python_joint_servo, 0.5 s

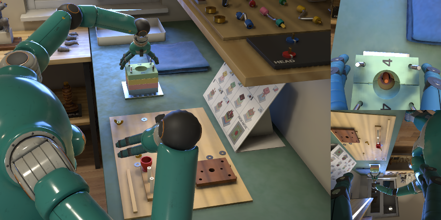R joints 41 66 39 128 131 -102 -105, 302 -243 332, 8 76 -64, -100 10 -1, 126, tips 0 -75 146, 12 74 147, -12 74 147. L joints 116 79 -119 63 -89 65 -2, 585 616 117, 10 45 -88, 98 -21 0, 126, tips 0 80 143, 12 -79 144, -12 -79 144. Torso joints 418. Base. Camera 27 -945 877, 34 78 -52, 91 -40 0
right.servo_j([0.715, 1.155, 0.681, 2.234, 2.291, -1.774, -1.837])
right.gripper.move(0.126)
right.move_thumb(0.000, -0.075, 0.146)
right.move_index(0.012, 0.074, 0.147)
right.move_middle(-0.012, 0.074, 0.147)
left.servo_j([2.026, 1.381, -2.076, 1.100, -1.552, 1.132, -0.034])
left.gripper.move(0.126)
left.move_thumb(0.000, 0.080, 0.143)
left.move_index(0.012, -0.079, 0.144)
left.move_middle(-0.012, -0.079, 0.144)
torso.move(0.418)
base.move(0.000, 0.000, 0.000)

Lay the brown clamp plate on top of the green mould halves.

left.servo_j([2.185, 1.439, -2.031, 1.180, -1.582, 1.298, -0.100])
left.move_thumb(0.000, 0.075, 0.146)
left.move_index(0.012, -0.072, 0.147)
left.move_middle(-0.012, -0.070, 0.147)
